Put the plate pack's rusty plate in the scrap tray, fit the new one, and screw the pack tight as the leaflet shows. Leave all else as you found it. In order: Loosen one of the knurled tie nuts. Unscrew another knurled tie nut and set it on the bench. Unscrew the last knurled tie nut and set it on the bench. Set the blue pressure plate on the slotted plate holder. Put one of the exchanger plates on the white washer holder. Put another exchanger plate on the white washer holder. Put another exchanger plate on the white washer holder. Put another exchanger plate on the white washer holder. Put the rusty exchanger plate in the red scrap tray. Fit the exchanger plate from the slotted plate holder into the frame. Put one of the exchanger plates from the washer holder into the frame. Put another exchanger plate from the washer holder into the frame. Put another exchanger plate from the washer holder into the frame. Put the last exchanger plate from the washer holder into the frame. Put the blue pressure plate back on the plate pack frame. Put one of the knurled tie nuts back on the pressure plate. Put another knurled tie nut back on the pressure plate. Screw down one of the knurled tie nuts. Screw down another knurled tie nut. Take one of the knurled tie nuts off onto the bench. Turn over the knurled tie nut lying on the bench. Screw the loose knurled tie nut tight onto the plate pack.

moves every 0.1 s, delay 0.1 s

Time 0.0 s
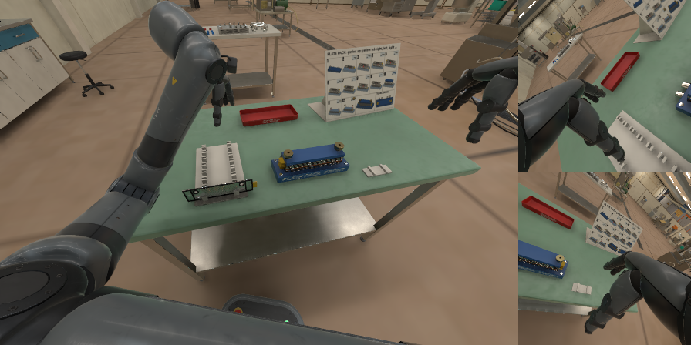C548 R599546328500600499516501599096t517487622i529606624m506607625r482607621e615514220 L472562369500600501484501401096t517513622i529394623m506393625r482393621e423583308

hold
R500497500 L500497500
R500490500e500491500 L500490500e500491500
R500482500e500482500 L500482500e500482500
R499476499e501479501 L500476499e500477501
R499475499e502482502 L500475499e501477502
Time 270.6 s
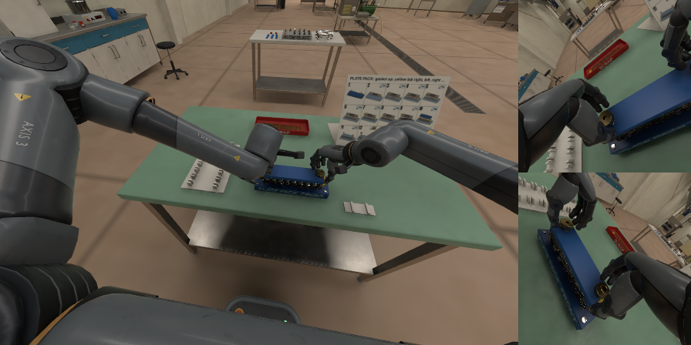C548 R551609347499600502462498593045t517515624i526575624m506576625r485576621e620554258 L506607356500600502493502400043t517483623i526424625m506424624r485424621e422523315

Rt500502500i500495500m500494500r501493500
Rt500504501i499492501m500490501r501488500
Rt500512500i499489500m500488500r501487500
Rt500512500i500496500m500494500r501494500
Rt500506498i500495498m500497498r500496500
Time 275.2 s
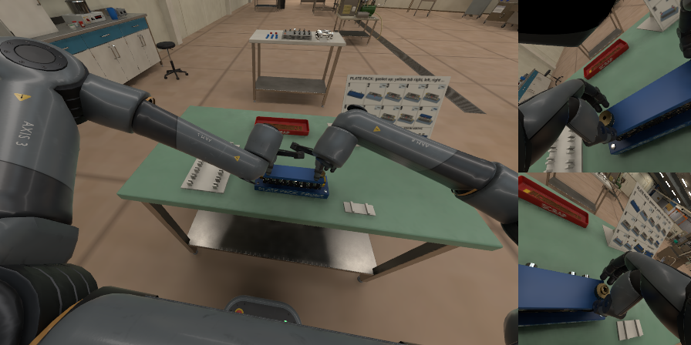C548 R551609347501600502558498581045t517516623i526577625m506577625r485578621e610558275 L506607356500600502493502400043t517483623i526424625m506424624r485424621e422523315

Rt500490500i501511500m500511500r499511500
hold
hold
hold
R501499502500497500500t500499500
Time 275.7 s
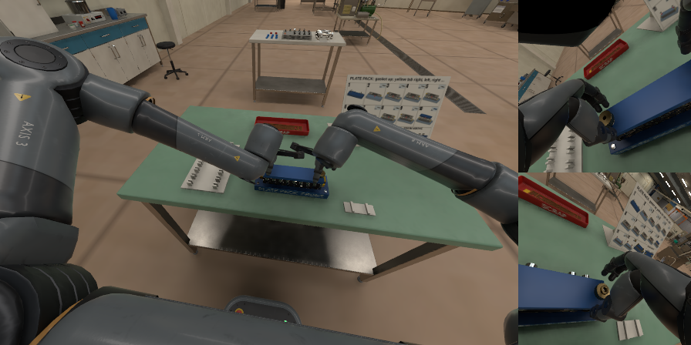C548 R551609347501600502558498581065t517506624i527588625m506588625r484588621e610558275 L506607356500600502493502400043t517483623i526424625m506424624r485424621e422523315

R506499505500491500500
R506499512500486500500
R498499521500485500500
R492499526500484500500
R494500525500484500500
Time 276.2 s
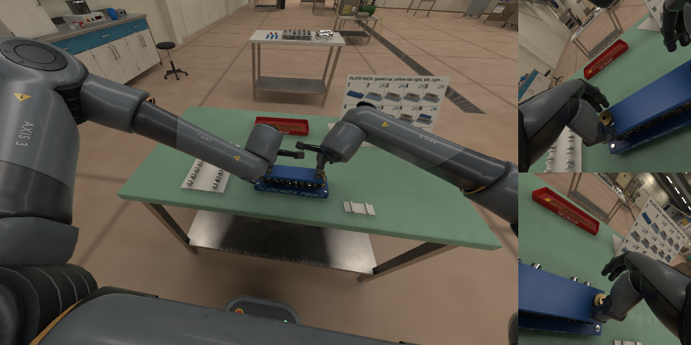C548 R551608356501600502537498593069t517503623i527588625m506588625r484588621e610557274 L506607356500600503493503400043t517483623i526424625m506424624r485424621e422523316

R501500520501484500500
R510500514501484500500t498504500
R516501506500484500500t497504500
R518501496500484500500
R514500488501484500500t495497500
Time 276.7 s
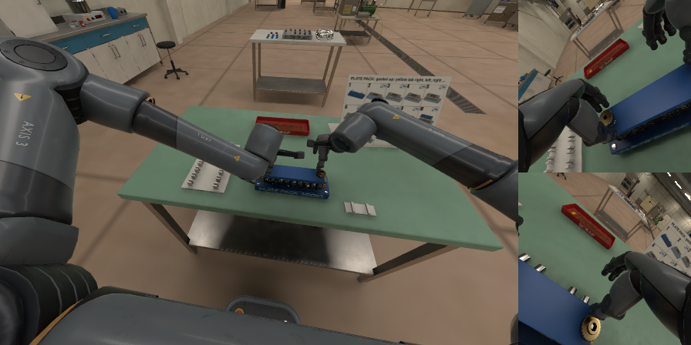C548 R555608361500600502508498600060t518511624i527588625m506588625r484588621e613556270 L506607356500600502493502400043t517483623i526424625m506424624r485424621e422523315

R504501481500484500500t497494500 L501499499
R494500481500486500500t499495500 L499499499
R485500484500490500500t501497500
R484501486500495500500t502499500
R491501488
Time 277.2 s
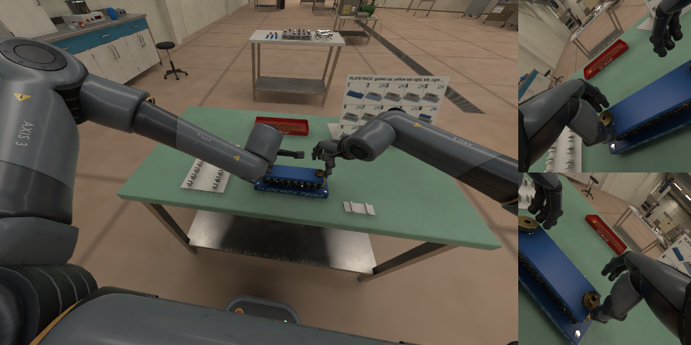C548 R552608353500600503487497599068t515504624i527588625m506588625r484588621e617555264 L506607356500600502493502400043t517483623i526424625m506424624r485424621e422523315

R499500489499497500500t502499500i500495500m500496500r500496500
R501500490499491501500i499494500m500495500
R502501492500486500500t500499500i499491500m500491500r501492500
R501501493500484500500i499495500m500495500r500495500
R501501494500486500500i500495500m500495500r500495500
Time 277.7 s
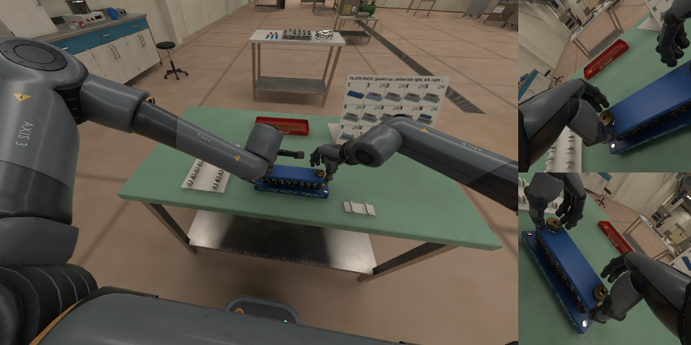C548 R551609348500600502469498595060t517504624i527580625m506580625r484581621e619553259 L506607356500600502493502400043t517483623i526424625m506424624r485424621e422523315

R500500497500492500500t500503500i500499500m500499500r500495500
Rt501516500i499493499m500496499
Rt500503500i500498500m500497500
Rt500504500
Rt499504499
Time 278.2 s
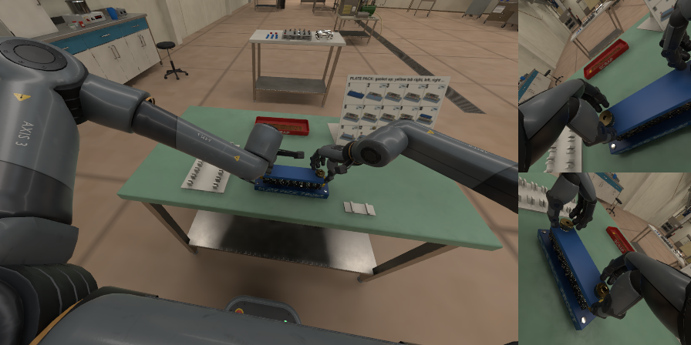C548 R551609347499600502462498593049t517511624i526575624m506576625r485577621e620553258 L506607356500600502493502400043t517483623i526424625m506424624r485424621e422523315

Rt500505500
Rt500507500i500497500m500497500r500496500
Rt500510500i499491500m500491500r501491499
Rt500512500i499488500m500487500r501487499
Rt500511500i499488500m500488500r501488500
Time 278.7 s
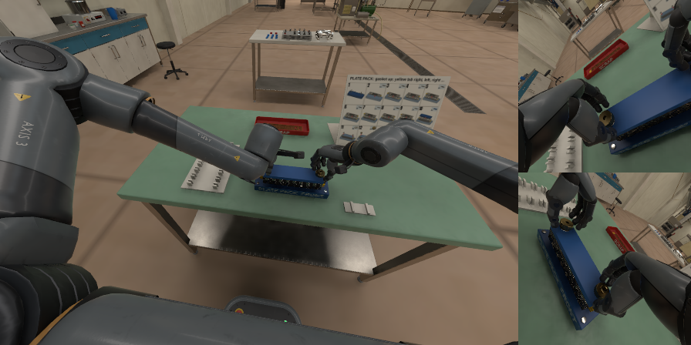C548 R551609347499600502462498593028t517523624i525568625m506568625r486568621e620553258 L506607356500600502493502400043t517483623i526424625m506424624r485424621e422523315

Rt500510500i500499500m500499500r500495500
Rt501510497i500494498m500497498r500497500
Rt503525491i499486495m500492496
Rt505536483i498477491m500486494
R500500500t504532486i498480492m500487494
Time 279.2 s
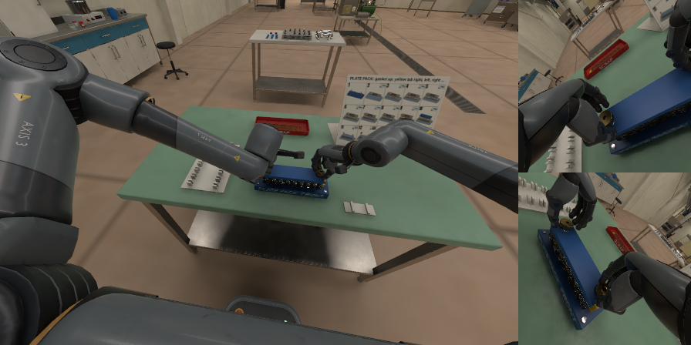C548 R551609347499600502462498593022t517529623i525566625m506567625r486561621e619553258 L506607356500600502493502400043t517483623i526424625m506424624r485424621e422523315

Rt503523491i499484494m500489495
Rt503522492m500489496
Ri499485495
hold
hold
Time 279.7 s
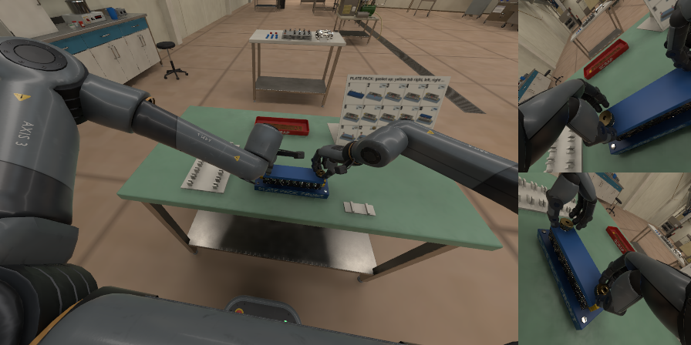C548 R551609347499600502462498593022t516528623i525566624m506567625r486561621e620553258 L506607356500600502493502400043t517483623i526424625m506424624r485424621e422523315

hold
R500499500500508500500
R500499500500516500500
R500499500500519500500t504525491i499484495m500489496
R499499500500519500500t504529489i499482494m500488495
R499500500500519500500t505532487i498480493m500487495
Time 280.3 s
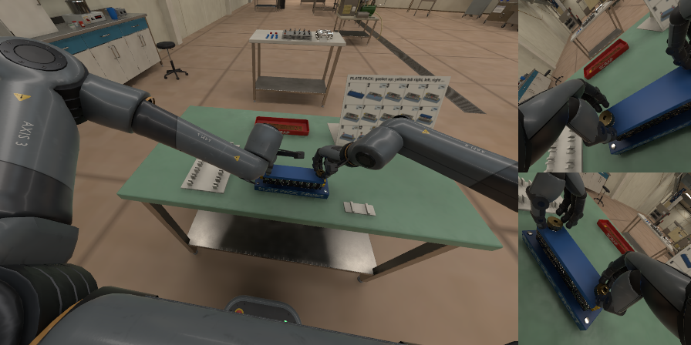C548 R552609347500600502484498599022t517528623i525566624m506567625r486561621e619553260 L506607356500600502493502400043t517483623i526424625m506424624r485424621e422523315

R499500500500519500500t505534485i498479492m500486494
R500499500500519500500
R499499501500519500500e493508512
R499500501500519500500
R500500500500519500500
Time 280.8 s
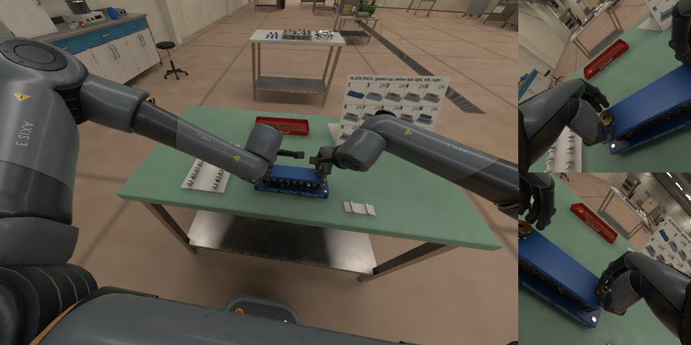C548 R551609347500600502520498598021t517529622i525566624m506567625r486561621e615556266 L506607356500600502493502400043t517483623i526424625m506424624r485424621e422523315

R500500500500519500500
R499500501499520499500t504531487i498480493m500487495
R499500501498521498500t504532486m500488495
R499500501497521496500i498481493
R500500500500501500500t505531487 L500500500500499501500
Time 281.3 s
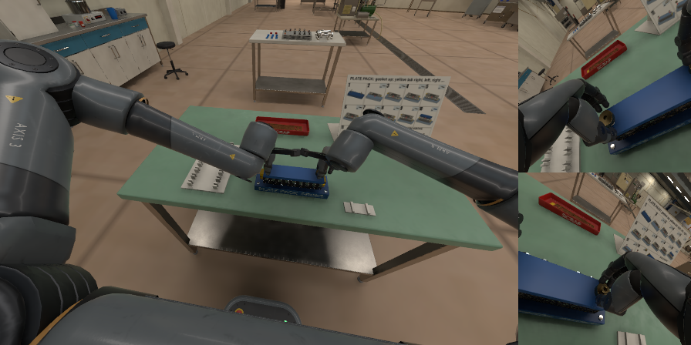C548 R551609347497600504542498591021t516528622i525565624m506567625r486561621e614558269 L506607356504600501492501400043t517483623i526424625m506424624r485424621e419523315

hold
hold
hold
hold
R501500500500500499500t503521493i499487496m500492497
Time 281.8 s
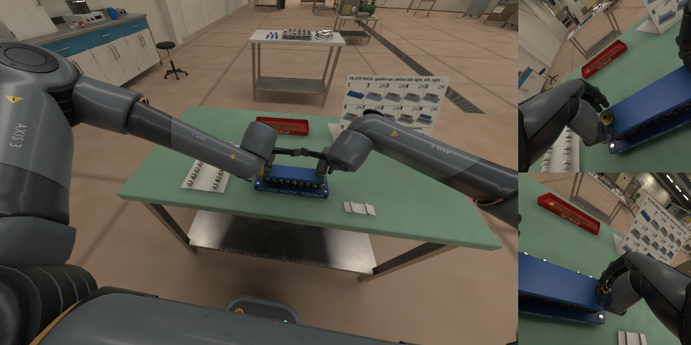C548 R551609347496600504542498591021t516529622i525565624m506568625r486561621e614558268 L506607356504600500492500400043t517483623i526424625m506424624r485424621e419523315

Rt501506498i500496499m500497499 L500500500
Rt500499500i500501500m500501500r500501500
Rt500499500i500501500m500501500r500502500
Rt500499500i500502500m500502500r500503500
Rt500499500i500502500m500503500r500503500 L500500500
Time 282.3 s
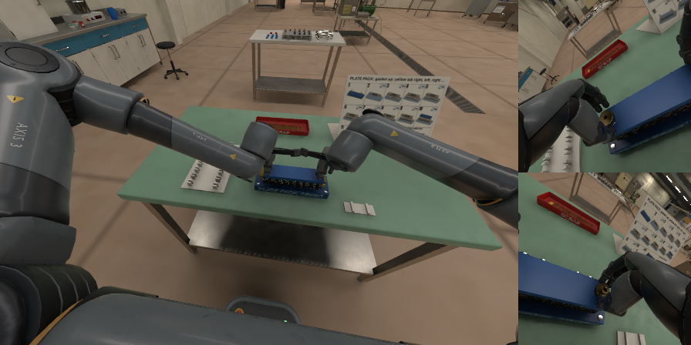C548 R551609347496600505542497591026t516525623i525568625m506569625r486563621e614558268 L506607356504600500493500400043t517483623i526424625m506424624r485424621e419523315

Rt500494500i501506500m500506500r499508500
Rt500490500i501508500m500507500r499512500
Rt500493501m500504500
Ri500503500
Rt501500501r500502500
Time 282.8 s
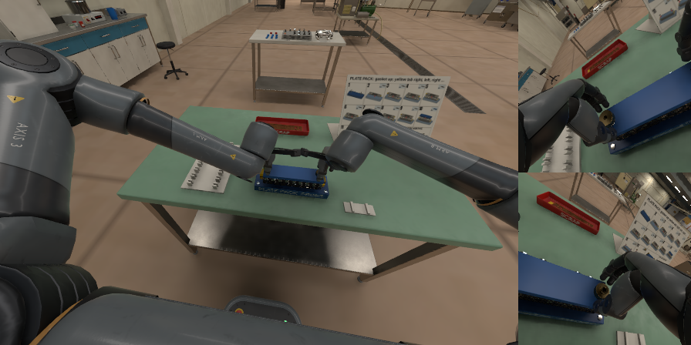C548 R551609347497600505542497591043t516517624i526576625m506576625r485576621e614558268 L506607356504600500493500400043t517483623i526424625m506424624r485424621e419523315

hold
hold
Rt500498500i500503500m500503500r500503500
Rt500492500i501508500m500508500r499509500
Rt500488500i501511500m500511500r499512500
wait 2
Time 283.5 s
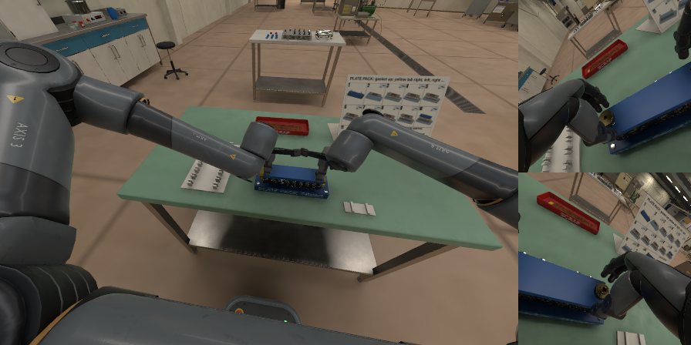C548 R551609347497600505542497591063t517507624i527586625m506586625r484587621e614558268 L506607356504600500493500400043t517483623i526424625m506424624r485424621e419523315

Rr500501500
R500499501500498499500
R503499506498493496500
R503498512497487494500
R495499519498485496500
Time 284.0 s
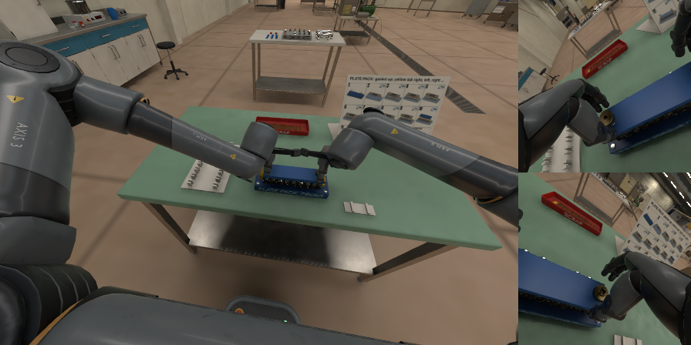C548 R552608350501600502533498595066t517505624i527587625m506588625r484588621e614557269 L506607356504600500493500400043t517483623i526424625m506424624r485424621e419523315

R487500524500484499500
R488500524500484500500
R496500521500484500500t500502500
R506500516500484500500t498504500
R513500510501485500500
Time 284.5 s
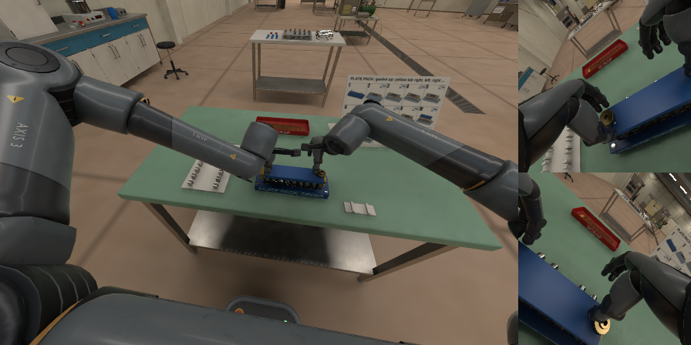C548 R549608361502600501503499600065t521505624i527587625m506588625r484588621e611557273 L506607356504600500493500400043t517483623i526424625m506424624r485424621e420523315

R518500501501486500500
R518500492500488501500t495498499
R513501483t496494499 L501499499
R504500479500498500500t498494499 L500499499
R492500481t500496500
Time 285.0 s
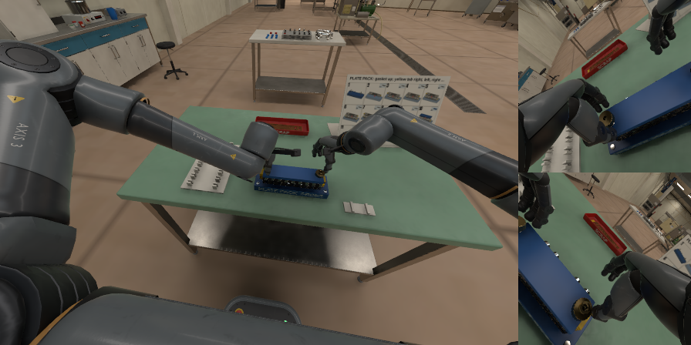C548 R555608357501600502487498599065t514506623i527587625m506588625r484588621e616555265 L506607356504600500493500400043t517483623i526424625m506424624r485424621e419523315

R486500485t502498500
R490501487
R497501489500498500500t502502501i500496500m500497500r500497500 L499500500
R501500491500492500500i499495500m500495500r500495500 L499500500
R502500491499487500500i499492500m500492500r501492500 L500500499
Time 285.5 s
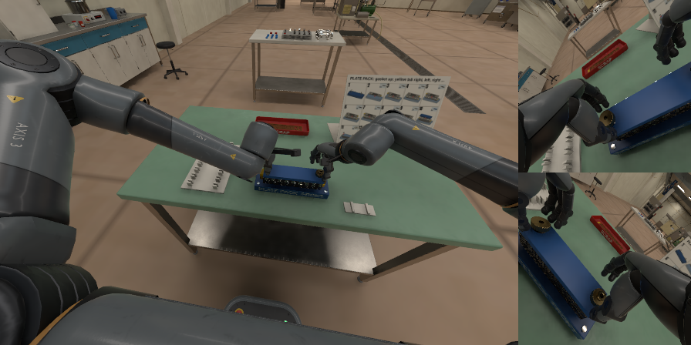C548 R551609350501600502482498598063t516505624i527584625m506585625r484586621e618554262 L506607356504600500493500400043t517483623i526424625m506424624r485424621e419523315

R502500492499484500500t501499500m500495500r500495500 L501500500
R501501493500485501500i500495500m500495500r500495500
R501500497500491501500t500503500i500498500m500499500r500495500
R500500499t501518499i499491499m500495499
Rt500504500i500498500m500497500
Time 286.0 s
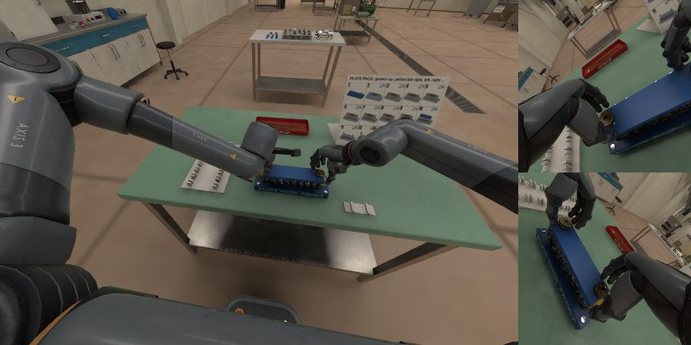C548 R552609347500600502462498593050t517510624i526576624m506578625r485577621e619554258 L506607356504600500493500400043t517483623i526424625m506424624r485424621e419524315

Rt500504500m500498500
Rt500502500i500501500
Rt501518498i499492499m500496499
Rt500501500i500501500m500499500
Rt499500500i500501500
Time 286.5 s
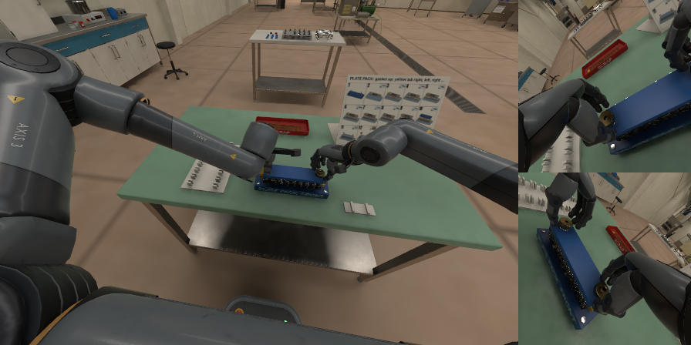C548 R552609347500600502463498593032t518523623i526571624m506574624r485576621e619554258 L506607356504600500493500400043t517483623i526424625m506424624r485424621e419523315

Rt499501500i500497500m500495500r501494500
Rt500510500i499489500m500489500r501488500
Rt500512500m500488500r501488500
Rt500508500m500496500
Rt501511496i500495498m500499498r500498500
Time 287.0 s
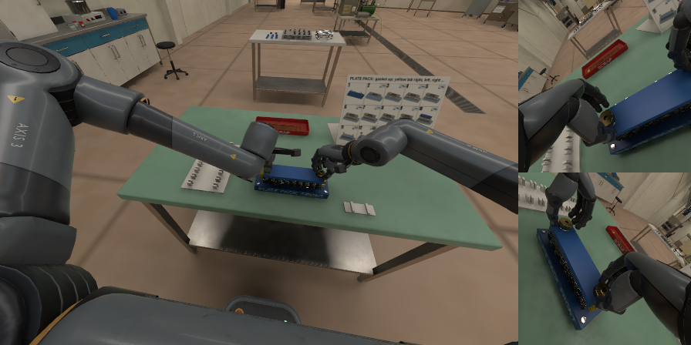C548 R552609347500600502463498593025t516525624i525566625m506566625r486564621e619554258 L506607356504600500493500400043t517483623i526424625m506424624r485424621e419524315

Rt503524491i499489496m500496497
Rt504532486i499483493m500492496
Ri499482493m500490496
Rt505533486i498478492m500486495r500498500
Rt505535485i498476492m500485495
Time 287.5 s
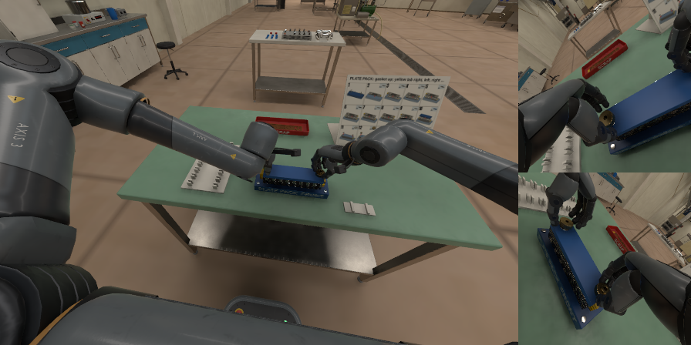C548 R552609347500600502463499593022t516529622i525567624m506568624r486563621e619554258 L506607356504600500493500400043t517483623i526424625m506424624r485424621e419523315

Rr500498500
hold
Rt506536484
R500500500500505500500
R500500500500513500500
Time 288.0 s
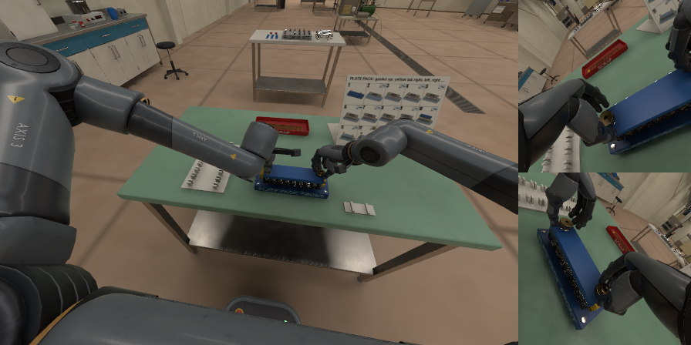C548 R551609347500600502465498594021t515529623i525566625m506567625r486562621e619554259 L506607356504600500493500400043t517483623i526424625m506424624r485424621e419524315

R500500501500518500500
R500500501500519500500
R500500501500519499500
R500500501500519499500
R499500501501519500500
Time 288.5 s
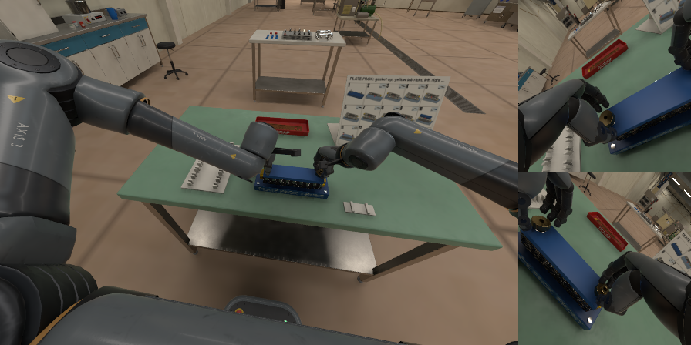C548 R551609347501600501499499600021t515529623i525566625m506567625r486562621e618554263 L506607356504600500493500400043t517483623i526424625m506424624r485424621e419524315

R499500501501519500500 L500500500
R500500501500518500500t508536484i498478491
R500500501500518500500
R499500501500519500500
R499500501500519500500
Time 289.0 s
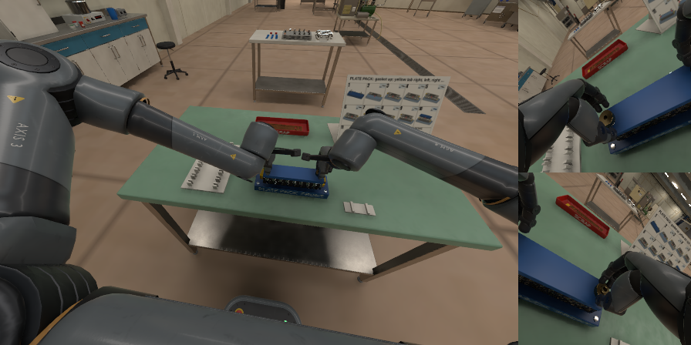C548 R551609348501600502534497594021t517528623i525565624m506567625r486562621e614557269 L505607357504600500493500400043t517483623i526424625m506424624r485424621e419524315

R499500501500519499500t505537483i498479492m500488495 L502500499500501500500
R499500501499520498500
R499500501498516497500
R499500501498508497500 L501501500
R500500501
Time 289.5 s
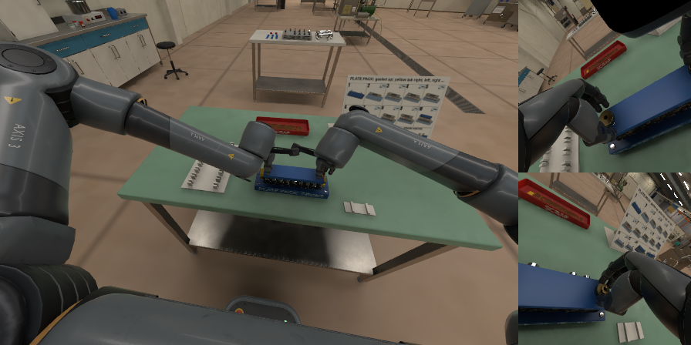C548 R551609348501600502557497582021t514529623i525565624m506567625r486561621e610559275 L506607356505600500492500400043t517483623i526424625m506424624r485424621e419524314

hold
Rt507535485i498480492
Rt503518495i499490497m500494498
Rt500499500i500500501m500499500
Ri500501500m500501500r500501500
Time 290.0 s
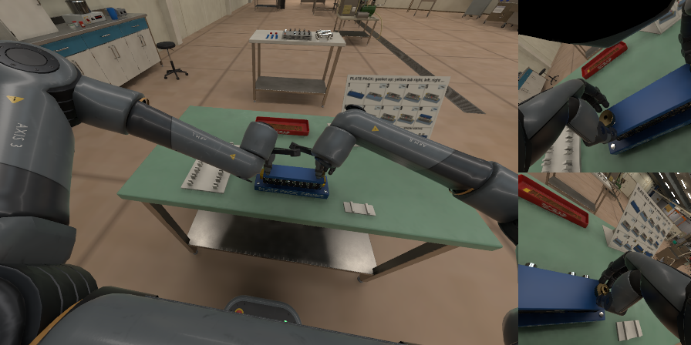C548 R551609348502600502558497582023t514527623i525566625m506568625r486561621e609559275 L506607356504600500492500400043t517483623i526424625m506424624r485424621e419524315

Rt500499500i500502500m500502500r500502500
Rt500500499i500502500m500503500r500503500
Rt500498500i500503500m500503500r500504500
Rt502491500i501509500m500508500r499512500
Rt503490501i501507500m500506500r499512500
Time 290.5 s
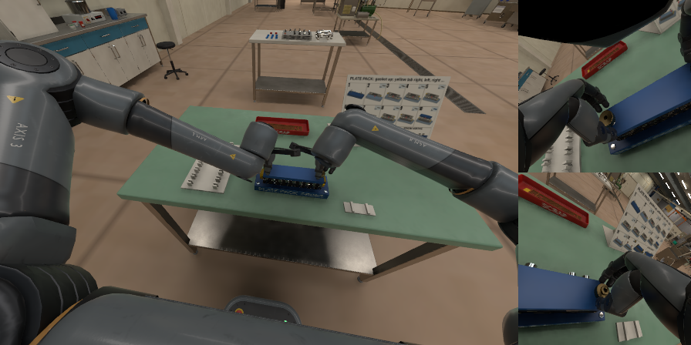C548 R551609348502600502558497582033t514522623i526571625m506573625r486568621e609559275 L506607356504600500492500400043t517483623i526424625m506424624r485424621e419524315

Rt502494501m500503500
Rt501499500
Ri500501500
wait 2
R500498500m500501500 L500498500t499501500i500499500m500499500r500499500
R500490500t500496501i500505500m500505500r500504500e500500500 L500490500t499503500i500497500m500497500r500496500
R500482499t500496501 L498482500
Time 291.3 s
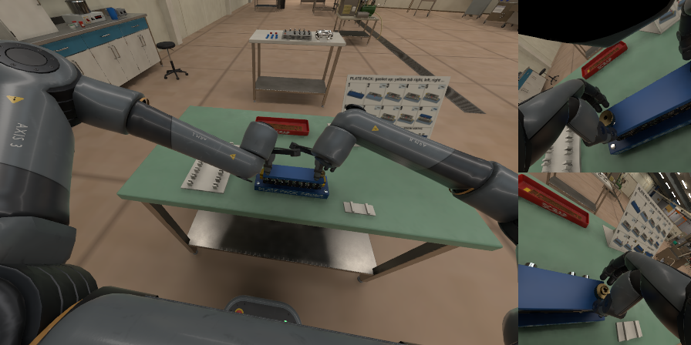C548 R551608348502600501558497582043t517517623i526576625m506576625r485577621e609558275 L506606356504600500492500400044t517483623i526424625m506423624r485424621e419523314

R500480499501499503500t500496500r500504500 L493476500500502500500t500503500i500496500m500497500r500496500
R501482499503497506500 L487475500500505500500m500498500
R503489498504495510500t500498500i500502500m500502500r500502500 L482478498500510500500t500504500i500496500m500496500r500497500
R505494498506494513500t500498500r500502500 L479484495500514500500t500502500i500498500m500498500e469491478
R507497498507494515500t500497500i500503500m500503500r500503500 L478489493501516500500t500505500i500496500m500496500r500496500e469494476
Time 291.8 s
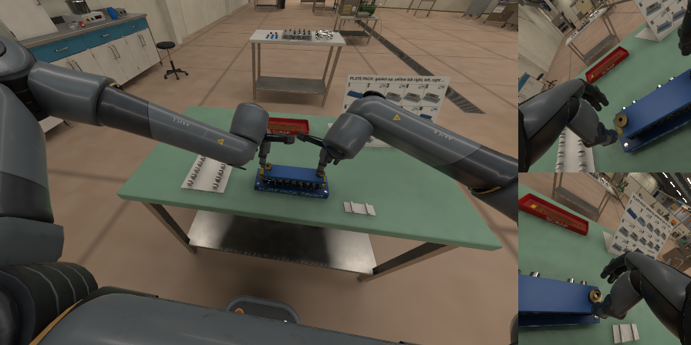C548 R552600348491599506553499585053t516512624i527582625m506582625r484582621e615556267 L500595356504600500481501402053t517488623i527418625m506418624r484418621e408517306

R509498497507493515500 L480491493501517499500t500502500i500498500m500498500r500498500
R510499497507493515500t500497500i500503500m500503500r500503500 L480492494500517500500t500505500i500495500m500495500r500495500
R510500498506493515500 L480491494500517500500t500502500i500498500m500498500r500498500
R509501498506493515500t500497500i500503500m500503500r500503500 L480491494500517500500t500506500i500495500m500495500r500495500
R508501498507493515500 L481493494500516500500
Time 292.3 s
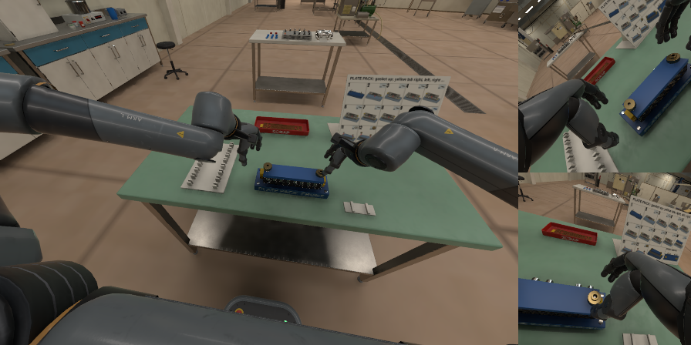C548 R555599347463592515542501591060t516508624i527585625m506585625r484585621e623553248 L489589352505600500451503413062t516493623i527414625m506414624r484414621e393517293

R507501498507493515500t500497500i500503500m500503500r500503500 L488496496500510500500
R507501498506493516500t500497500i500503500m500503500r500503500
R508502499506493516500t500497500r500503500
R508502499506494514500 L501500501
R506501500505497509500
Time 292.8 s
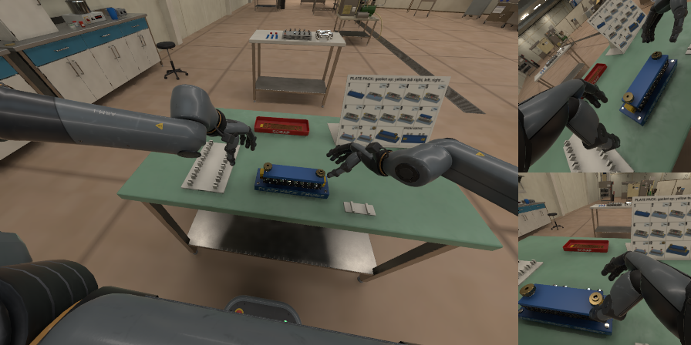C548 R558599346437576519529500596068t516504624i527589625m506589625r484590621e625552236 L484588351505600500441503419070t516497623i527410625m506410624r484410621e390517290

hold
hold
hold
hold
hold
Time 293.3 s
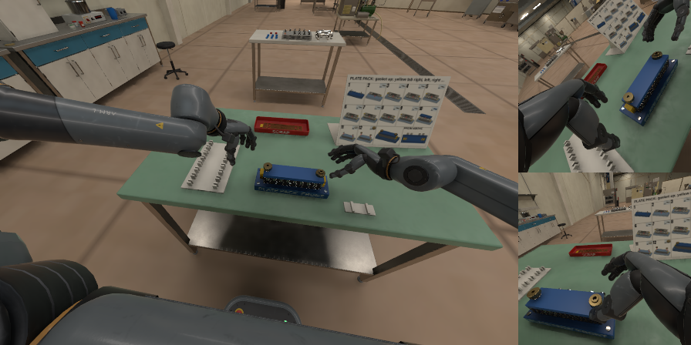C548 R559599346433571521528498596069t516504624i527589625m506589625r484590621e625553235 L484588351505600500441503419070t516497623i527410625m506410624r484410621e390517290

Rt500499500i500501500
Rt500496500i500505500m500488497r501493499
Rt500490500i501511500m500468483r502472491
Rt500486499i501513499m500461465r503454468
Rt501488498i501510499m500469460r503460454
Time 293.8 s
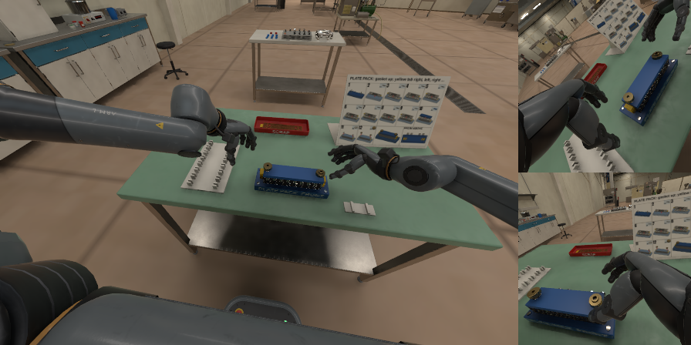C548 R559599346433571521528498596069t516496624i528598625m506565614r485570616e625553235 L484588351505600500441503419070t516497623i527410625m506410624r484410621e390517290

Rm500486472r501482460
Rr500496478
Rm500499494
Rm500500495r500499496
R498504501498499500500t500505502i500495501r500500498
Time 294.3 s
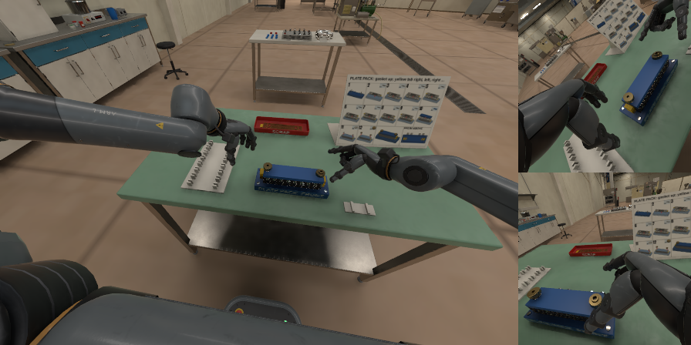C548 R559599346433571521528498596070t517487622i529603624m506544578r487540569e625553235 L484588351505600500441503419070t516497623i527410625m506410624r484410621e390517290

R494510502494497501500t500511502i499489501
R492515504491495501500i499490500
R491516504490495502500t500510500i500493499
R492517503492496501500t500510500i500493499
R494518501t500510500i499490500
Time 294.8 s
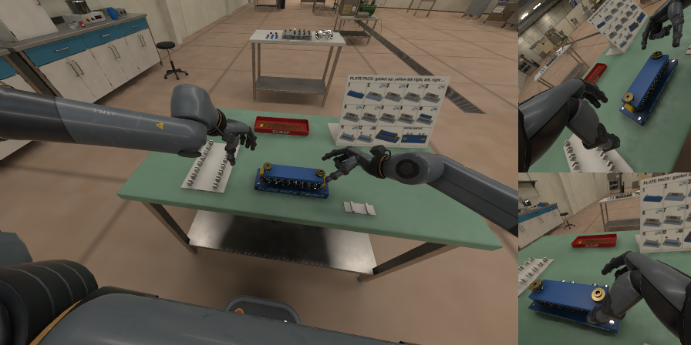C548 R555605347430571507521512597050t517501624i528590625m506544575r487540567e623562241 L484588351505600500441503419070t516497623i527410625m506410624r484410621e390517290

R497515500t500511500i499489500
R499511500t499510500i499491500
R500506500t500508500i500495500
Rt500499500i500497500
Rt500505499i499491498m500500498r500500498
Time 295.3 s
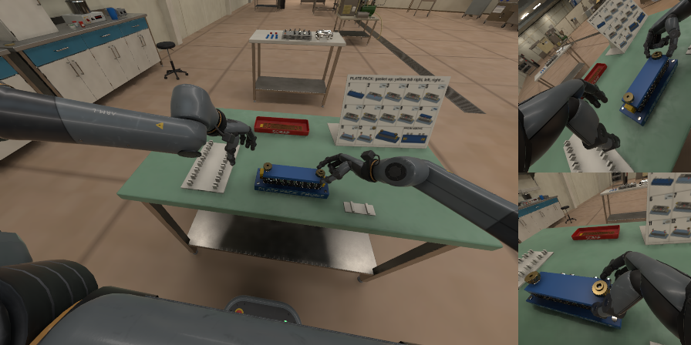C548 R554611347431572505520513597029t517515624i526577625m506544575r487540567e622564242 L484588351505600500441503419070t516497623i527410625m506410624r484410621e390517290

Rt501512498i499484497m500500497r500500497
Rt501518497i498481496m500500497r500500497
Rm500500497r500500497
Rm500500497r500500497
Rm500500497r500500497
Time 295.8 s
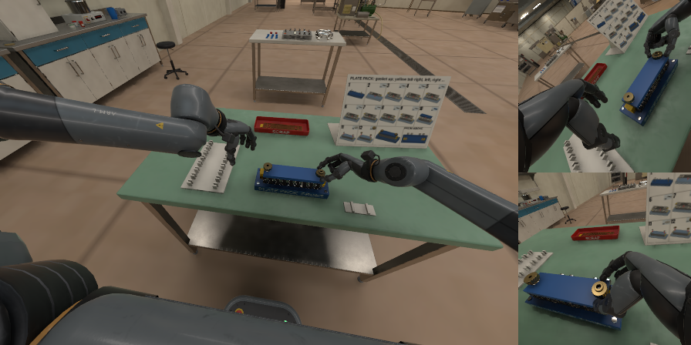C548 R554611347431572505521513597022t517520623i526573625m506544570r487540563e622564242 L484588351505600500441503419070t516497623i527410625m506410624r484410621e390517290

Rm500500497r500500497
Rm500500497r500500497
Rm500500497
Rm500500497r500501498
hold
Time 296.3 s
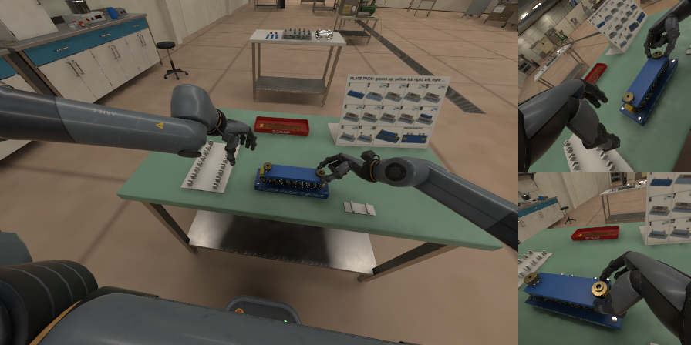C548 R554611347431572506521513597022t517520623i526573625m506544565r487541558e622564242 L484588351505600500441503419070t516497623i527410625m506410624r484410621e390517290

Rt501509498i499487497m500500501r500500501
Rt500502500i500496499m500500506r500499506
Rt500497500i500502500m500499508
R500500499t500496500i500503500m500499507r500500506
Rm500500505r500500504
Ri500502500
